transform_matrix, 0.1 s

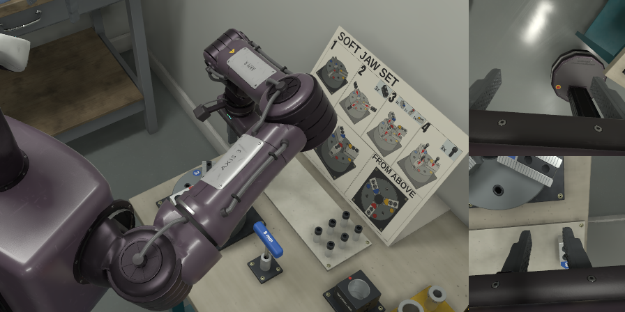R 539 -91 981, -1 0 -100, 46 89 -1, 38. L 495 347 1214, 0 0 -100, 0 -100 0, 110. Base. Camera -191 -500 1973, 55 31 -78, 51 -86 1
right matrix: -0.888 0.459 -0.007 0.539 0.459 0.888 -0.004 -0.091 0.005 -0.006 -1.000 0.981; gripper: 0.038
left matrix: 1.000 -0.001 -0.001 0.495 -0.001 -1.000 -0.001 0.347 -0.001 0.001 -1.000 1.214; gripper: 0.110
base: 0.000 0.000 0.000

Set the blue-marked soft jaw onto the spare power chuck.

right matrix: -0.889 0.458 0.002 0.597 0.458 0.889 -0.003 -0.098 -0.003 -0.002 -1.000 0.949
left matrix: 1.000 -0.001 -0.003 0.495 -0.001 -1.000 -0.001 0.347 -0.003 0.001 -1.000 1.213
